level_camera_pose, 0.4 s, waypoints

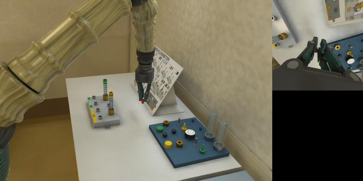R 55 594 1114, 1 100 0, 96 -1 -28, 11. Base. Camera 743, 1 45 89, 100 -3 0
R514648529501600500596499472011 B500500500

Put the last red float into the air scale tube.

R487637533500600500596500472009
